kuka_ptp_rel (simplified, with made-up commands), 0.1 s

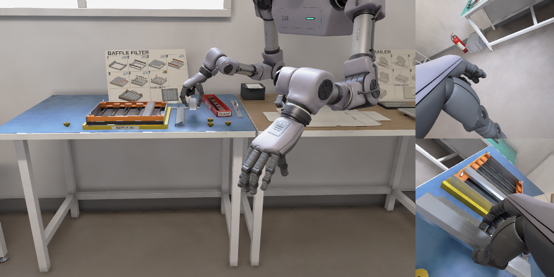R joints -26 10 129 -13 -73 37, 327 -349 851, 0 0 -100, 87 -50 0, 36, tips 15 20 124, 23 70 125, 5 70 125, -12 41 58, -27 38 54. L joints 22 22 84 23 -70 -2, 593 425 885, 0 0 -100, -100 0 0, 96, tips 15 12 123, 26 -105 124, 5 -106 125, -16 -106 122, -40 -102 103. Torso joints 480. Base. Camera 1071 926 1225, -51 -79 -34, -84 54 1

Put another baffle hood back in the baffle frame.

R: PTP_REL {A1 2.53, A2 2.97, A3 -0.85, A4 2.69, A5 -1.25, A6 1.47}
R: GRIP(20.7)
L: PTP_REL {A1 -0.09, A2 0.09, A3 0.07, A4 0.06, A5 -0.01, A6 0.01}
